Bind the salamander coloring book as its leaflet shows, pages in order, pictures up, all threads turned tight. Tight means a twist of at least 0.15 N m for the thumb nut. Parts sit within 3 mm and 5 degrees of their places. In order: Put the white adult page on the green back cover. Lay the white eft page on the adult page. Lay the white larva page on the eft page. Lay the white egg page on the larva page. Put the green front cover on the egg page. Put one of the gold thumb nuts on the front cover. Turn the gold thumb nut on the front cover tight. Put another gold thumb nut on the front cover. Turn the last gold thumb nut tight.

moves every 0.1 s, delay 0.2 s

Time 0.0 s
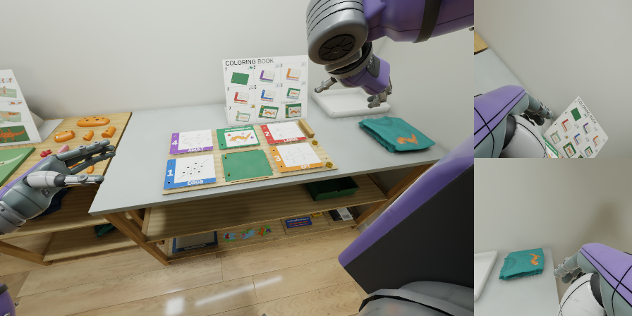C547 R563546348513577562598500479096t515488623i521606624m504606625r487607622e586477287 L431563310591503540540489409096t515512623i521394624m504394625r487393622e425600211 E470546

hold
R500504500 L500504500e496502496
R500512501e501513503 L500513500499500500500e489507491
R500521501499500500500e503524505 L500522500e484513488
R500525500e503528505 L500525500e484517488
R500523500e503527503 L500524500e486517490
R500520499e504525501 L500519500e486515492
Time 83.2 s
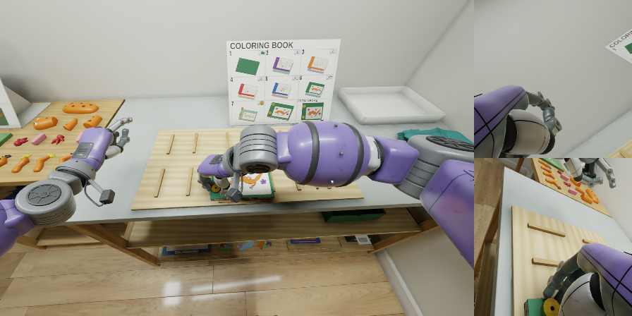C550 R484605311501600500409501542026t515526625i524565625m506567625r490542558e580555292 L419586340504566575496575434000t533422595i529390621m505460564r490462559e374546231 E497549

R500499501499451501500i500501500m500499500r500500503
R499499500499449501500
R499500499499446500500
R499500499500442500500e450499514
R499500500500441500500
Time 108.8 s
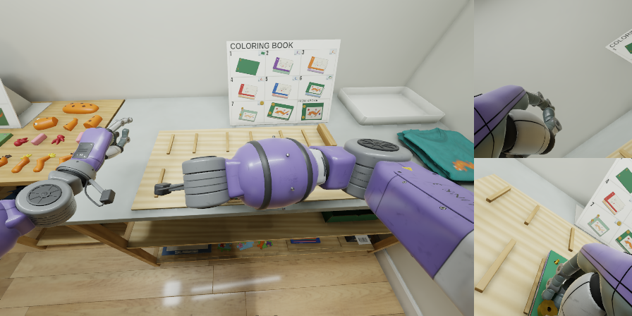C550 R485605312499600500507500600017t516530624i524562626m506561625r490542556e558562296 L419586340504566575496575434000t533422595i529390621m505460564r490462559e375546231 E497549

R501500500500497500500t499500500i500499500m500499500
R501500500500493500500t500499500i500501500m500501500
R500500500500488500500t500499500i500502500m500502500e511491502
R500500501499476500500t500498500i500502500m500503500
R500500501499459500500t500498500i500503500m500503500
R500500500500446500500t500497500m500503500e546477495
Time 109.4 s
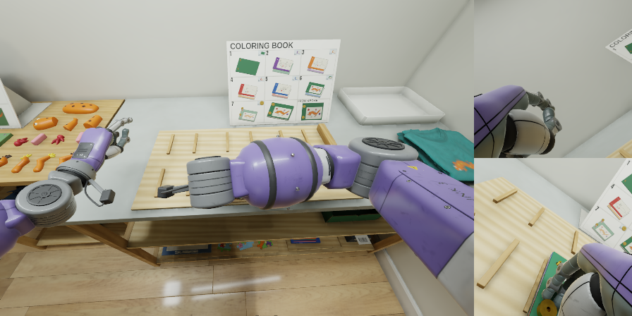C550 R485605312500600500498500600020t516528624i525564626m506562625r490542556e561561297 L419586340504566575496575434000t533422595i529390621m505460564r490462559e375546231 E497549

R500500499500441500500
R500499500500445501500t500500499i500502500r500499502
R500499500499450501500t500501500m500501500r500499504e519469500
R500499500499453501500i499500499m500501500r500499505
R500499501499456501500r500499506
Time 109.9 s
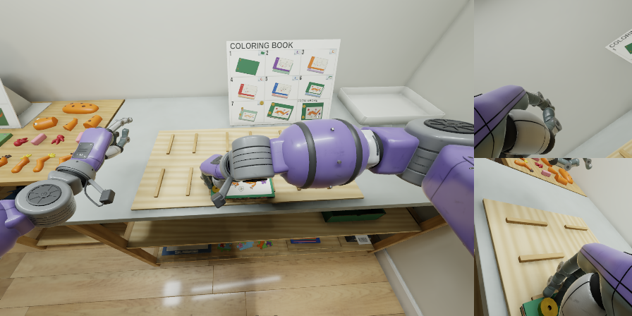C550 R485605312501600500423501564026t516525624i525567626m506566625r490542556e579550295 L419586340504566575496575434000t533422595i529390621m505460564r490462559e375546231 E497549

R499500502500459501500r500499505
R499500502500459501500t499501500r500500504
R499499501499455501500e481520504
R499499499499450501500
R499500498499445501500
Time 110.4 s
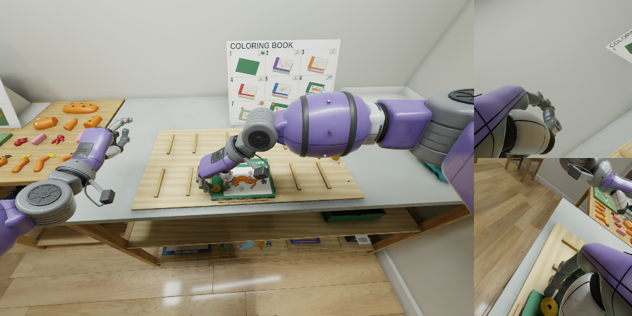C550 R485605313501600500400501493026t516526624i524567625m506567625r490540564e578540297 L419586340504566575496575434000t533422595i529390621m505460564r490462559e375546231 E497549

R499500499500442500500
R499500499500441500500
R499500500501443500500e444495509
R500500500501461499500r500500501
R500500500501481499500
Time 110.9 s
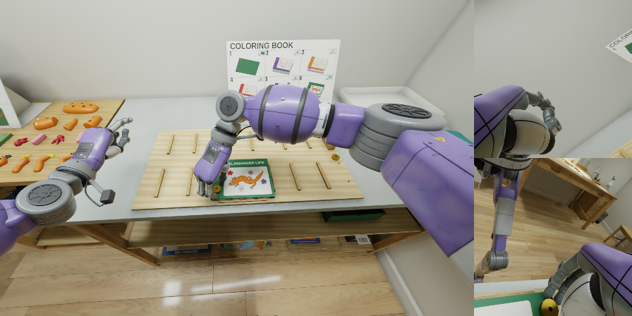C550 R485605312499600499440499420025t515527624i524567625m506567625r490541565e558548302 L419586340504566575496575434000t533422595i529390621m505460564r490462559e375546231 E497549

hold
R501500501
Rt500502500m500499500
Rt500505500i500497500m500495500
R501500500500501499500t500505500
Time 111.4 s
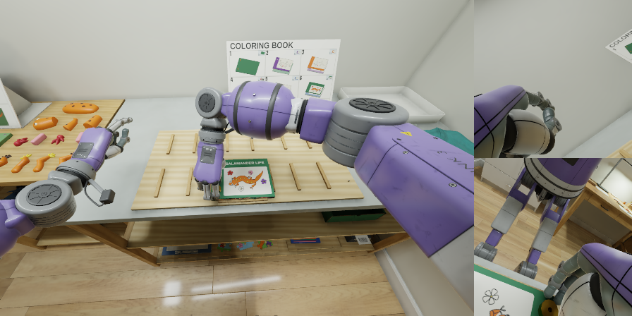C550 R484604312499600500481499402025t515527624i524567625m506567625r490541566e548546303 L419586340504566575496575434000t533422595i529390621m505460564r490462559e374546231 E497549

R501500500500502500500t500501500i500497500m500495500
R500501500500502500500t500499500i500496501m499500500
R500501500500503500500
R500500500500504500500i500498500
R500500500500509500500t501507499m500497499r500500499
